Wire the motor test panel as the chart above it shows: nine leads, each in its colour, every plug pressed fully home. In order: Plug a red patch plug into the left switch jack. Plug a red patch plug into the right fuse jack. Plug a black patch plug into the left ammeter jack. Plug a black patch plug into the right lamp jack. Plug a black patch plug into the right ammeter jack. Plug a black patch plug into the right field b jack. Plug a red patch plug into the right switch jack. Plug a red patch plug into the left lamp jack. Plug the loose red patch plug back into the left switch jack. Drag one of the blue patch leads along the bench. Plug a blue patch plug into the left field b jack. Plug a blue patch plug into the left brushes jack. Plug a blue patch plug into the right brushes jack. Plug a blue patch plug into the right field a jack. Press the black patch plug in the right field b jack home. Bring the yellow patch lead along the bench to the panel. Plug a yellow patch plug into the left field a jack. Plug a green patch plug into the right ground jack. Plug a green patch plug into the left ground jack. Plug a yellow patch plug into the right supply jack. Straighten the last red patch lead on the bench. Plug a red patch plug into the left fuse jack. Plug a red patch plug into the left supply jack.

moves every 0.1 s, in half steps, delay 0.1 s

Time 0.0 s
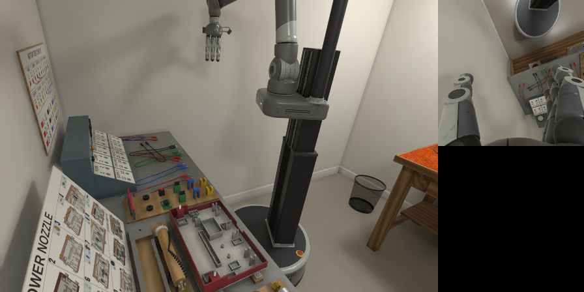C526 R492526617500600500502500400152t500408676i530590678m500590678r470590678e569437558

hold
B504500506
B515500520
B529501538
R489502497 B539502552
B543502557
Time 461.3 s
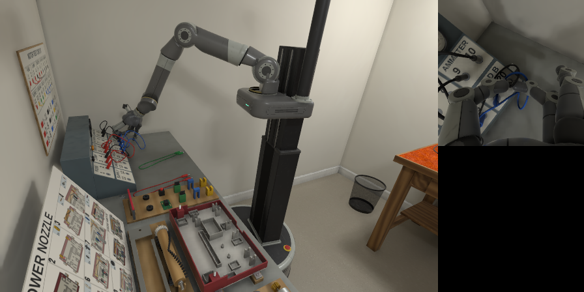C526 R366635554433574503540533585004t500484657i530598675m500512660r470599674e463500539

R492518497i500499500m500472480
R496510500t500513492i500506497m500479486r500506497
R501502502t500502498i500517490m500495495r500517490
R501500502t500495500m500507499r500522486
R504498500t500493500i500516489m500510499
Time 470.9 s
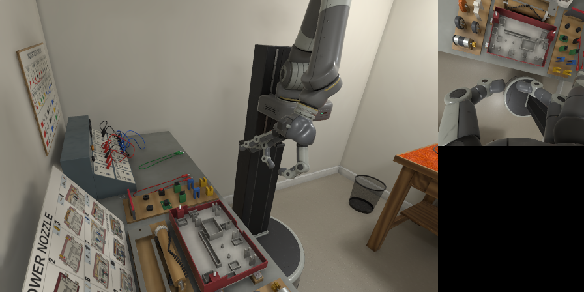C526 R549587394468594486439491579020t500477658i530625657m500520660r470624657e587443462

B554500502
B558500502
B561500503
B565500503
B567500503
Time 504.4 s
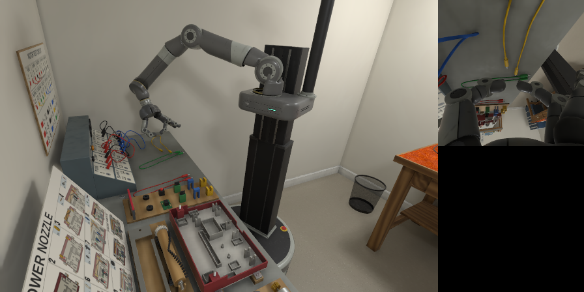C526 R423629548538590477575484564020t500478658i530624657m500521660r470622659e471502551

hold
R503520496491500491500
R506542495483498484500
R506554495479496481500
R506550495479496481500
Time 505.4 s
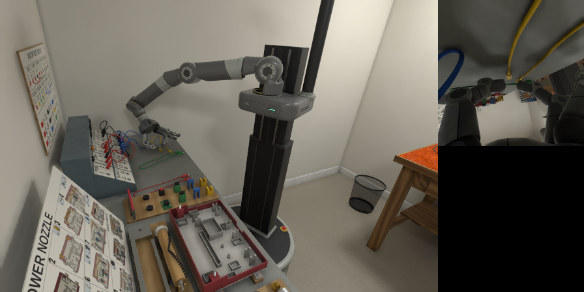C526 R426647546557572460569484571020t500478658i530624657m500521660r470622659e468544553

R502520499
R500516500
R500510500
Rt500503501m500495500r500502498
Rt500503501
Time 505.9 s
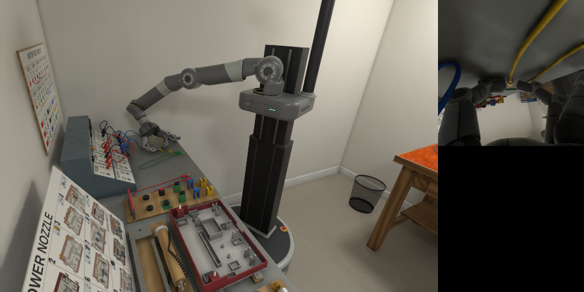C526 R426650545557572460569485571018t500479657i530624657m500521660r470622659e469550552

Rt500503501
Rt500503501m500495500r500503497
R504506503m500495500
Rt500503501m500495500
R504506503t500503501m500495500
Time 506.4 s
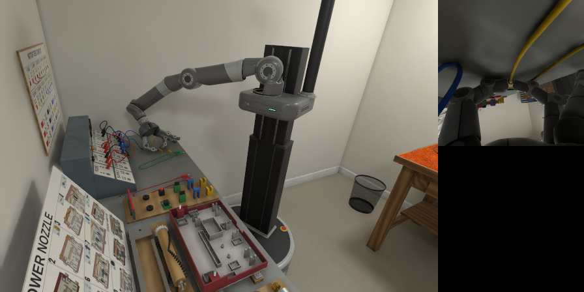C526 R425651545556572460569485571007t500483657i530624657m500513660r470621660e469550552

Rt500503501m500499500
Rt500499500i500499501m500498499
Rt500501499i500495504m500495497r500500499
R505504502i500493506r500496503
R504496503t500502499i500492506m500494497r500494504
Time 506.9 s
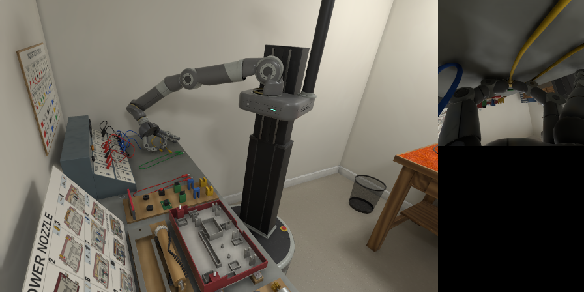C526 R425651545557572460569485571005t500484657i530622659m500512660r470619662e469551552

R503488501i500492506r500496503
R502480499i500492506m500496498r500499501
R502474499i500493505m500497499r500503498
R500472500i500495504r500505496
R500476500r500504497
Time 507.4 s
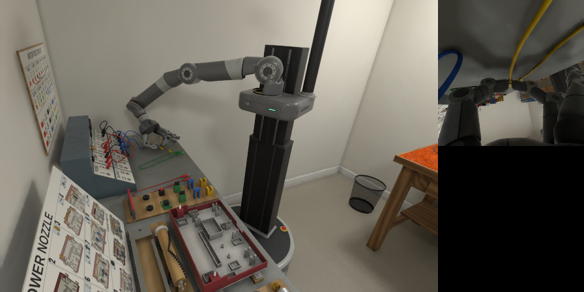C526 R426646545557572460569485571005t500483657i530611667m500511660r470612668e468544553

R500486500t500502499i500499501r500504497
hold
hold
hold
R501498502i500501499m500496498r500501499
R500496500t500504498i500499500m500493496r500499500
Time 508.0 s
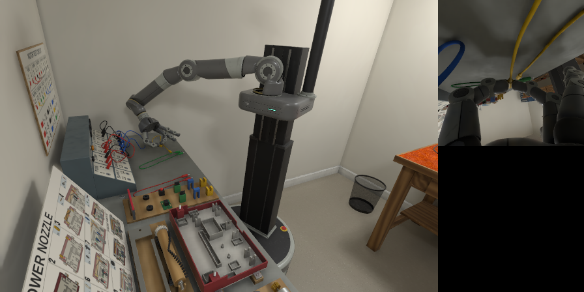C526 R426644545557572460569485571005t500483657i530609669m500511660r470616665e467541553

R500492500t500506497i500495503m500490494r500497502
R500488500i500492505r500497502
R500480500t500507497i500492505m500489494r500498501
R501470502i500492504r500499500e500462513
R504448503503500505500
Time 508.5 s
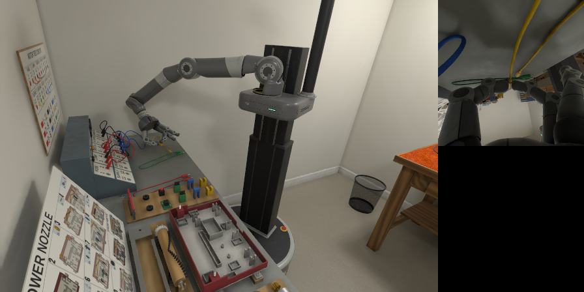C526 R426641545557572460569485571004t500483658i530603673m500511660r470608670e467537553

R504430503505500513500i500495502r500503498e514380522
R504432500506502524500t500508495i500497502m500487492
R507442501508502529500t500510494m500484490
R504448500510502533500t500512493i500498501m500482489
R502452495510502533500t500513492m500480487
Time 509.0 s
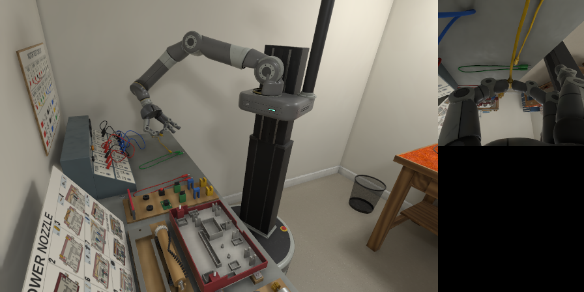C526 R427625546544582463572493569004t500484658i530596676m500511660r470604673e472506559

R504456494510502533500t500514491m500478486
R504460494511502535500
R503462492513502534500
R500464491513502534500
R499466489513502534500
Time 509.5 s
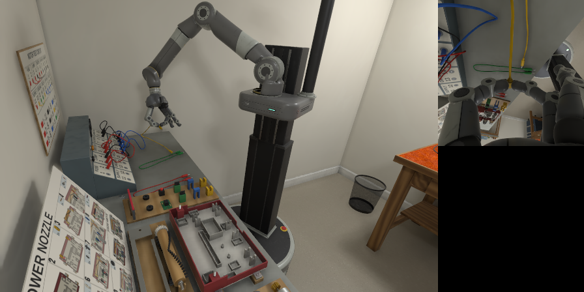C526 R427614544513595472573510568004t500484658i530595676m500511660r470605672e486477557

R499468489513502534500e549438486
R499472485515502533500i500499500m500480487r500503498e545446482
R497474481515502533500
R495476478515502533500t500511493m500483490r500502498
R494478476516502532500t500509495i500499501m500488493
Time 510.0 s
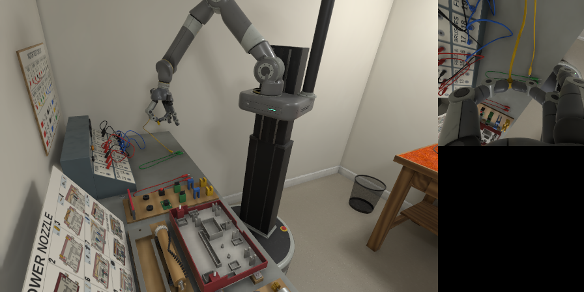C526 R426606541481597485568524569004t500484658i530594677m500511660r470605672e499460552

R493484472518502531500t500510493m500486491
R491488469518502531500t500511493i500501500m500483490r500505497
R489492465515502530500t500513492m500481488
R488496463515504528500t500514490m500479486
R484504456516504528500t500515490m500478485e482510413
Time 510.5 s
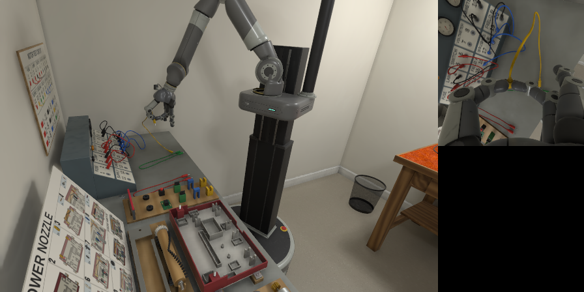C526 R423601533453588499561533572004t500484658i530594677m500511661r470604673e502453535

R480512447519504528500e470524414
R477524442522508529500e457542403
R473534433522508529500
R469546426524508528500
R465558423524510528500
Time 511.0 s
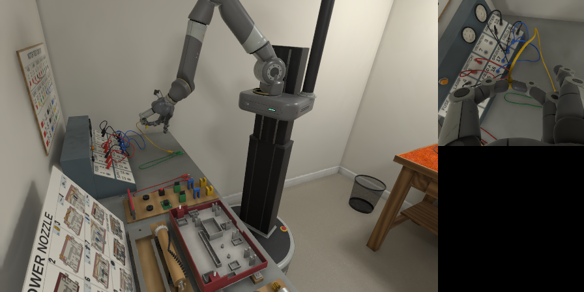C526 R417605519432572515555536575004t500484658i530594677m500511661r470607671e494461511

R464568424522510529500
R464574429521510528500
R466572439521508523500
R470566450519506520500
R476556465515506517500
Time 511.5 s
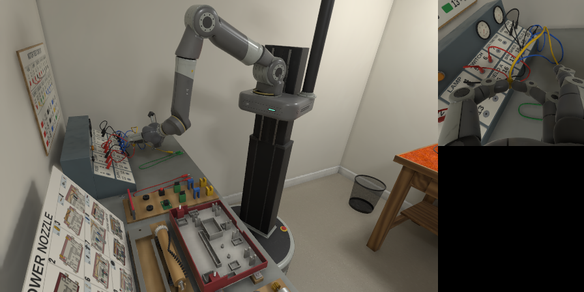C526 R406622500419548533553534578004t500484658i530594677m500511661r470607671e484492479

R479546477511506512500
R486532487506502508500
R495516494t500513491m500480488
R499504498501500502500t500512492i500499500m500482489
Rt500509494i500497501m500488493r500499500
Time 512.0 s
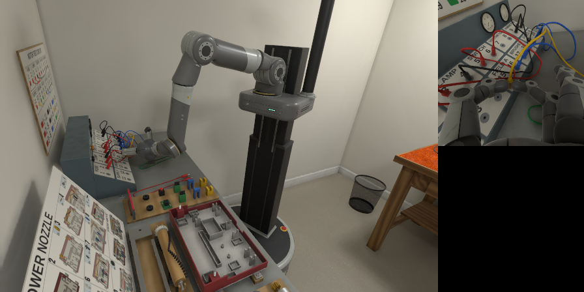C526 R402632495416537540552532579004t500484658i530594677m500511661r470607671e483510469

Rt500507495i500498500m500490494
Ri500501500
R499504503505502504500r500504497e498518496
R496510506513506512500e503544483
R495514507515508512500m500489494e506556477
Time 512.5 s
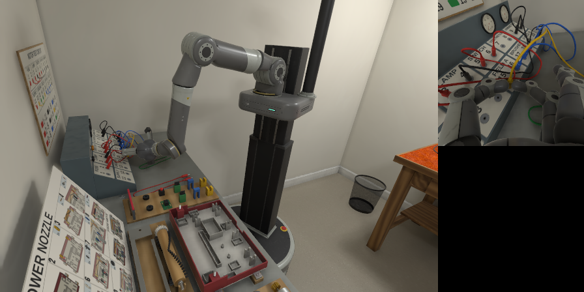C526 R402632495416534541552532579004t500484658i530594677m500511661r470601675e483512469

R493512508513508512500t500508495i500500499m500488493e502554486
R490506516507504510500t500507495m500490494e498534496
R490504521
R489502522i500501500
R489500522t500507496m500488493
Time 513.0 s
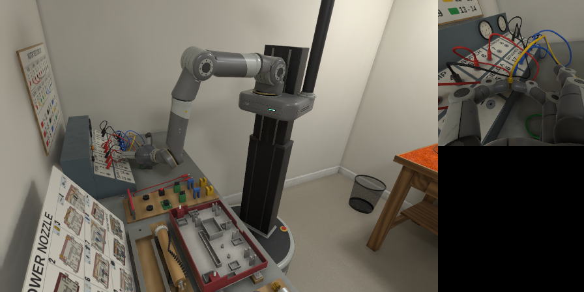C526 R399634499415523548553530579004t500484658i530594676m500511661r470601675e483523466

R489500522
R489500522
R490500521
R490500516
R492500511
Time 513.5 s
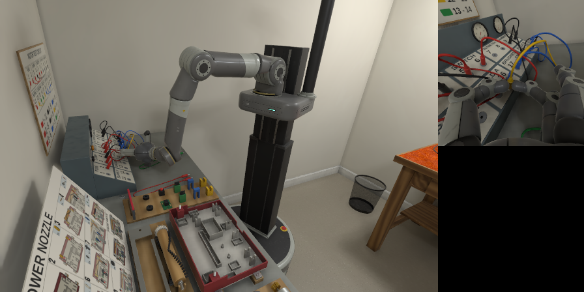C526 R396634504415523548553530579004t500484658i530595676m500511661r470601675e481523469

hold
R505498497m500487493
R512496489
R515490486504496503500
R518482486507492505500
